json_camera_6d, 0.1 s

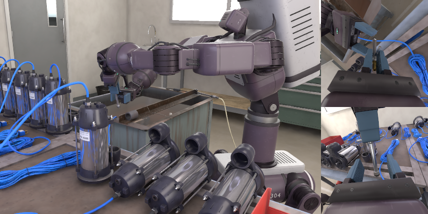R -201 -44 1397, -30 30 -91, -95 -13 27, 60. L -212 -79 1339, 8 77 64, -11 64 -76, 14. Camera 573, 3 -96 -28
{"right": {"position": [-0.201, -0.044, 1.397], "rotation": [0.040, -0.946, -0.321, -0.954, -0.131, 0.269], "gripper": 0.060}, "left": {"position": [-0.212, -0.079, 1.339], "rotation": [0.990, 0.009, -0.141, -0.114, 0.642, -0.758], "gripper": 0.014}}

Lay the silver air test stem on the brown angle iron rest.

{"right": {"position": [-0.204, -0.040, 1.386], "rotation": [0.040, -0.946, -0.323, -0.953, -0.133, 0.273], "gripper": 0.034}, "left": {"position": [-0.212, -0.079, 1.339], "rotation": [0.990, 0.008, -0.141, -0.114, 0.643, -0.758], "gripper": 0.000}}
